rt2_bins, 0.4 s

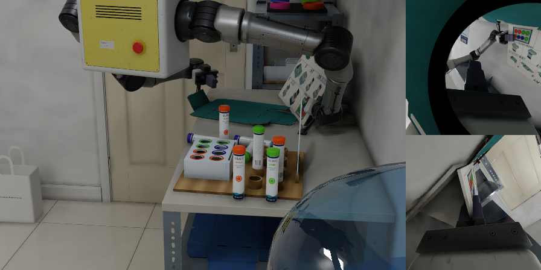R 450 -465 925, 83 54 -15, -42 77 48, 4. L 486 -64 969, -65 -75 -13, 75 -66 1, 0. Base. Camera -1527 -894 1528, 86 38 -34, 40 -92 0

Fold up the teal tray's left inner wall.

0 128 129 128 129 128 130 255 128 128 129 128 128 128 255 128 128 128
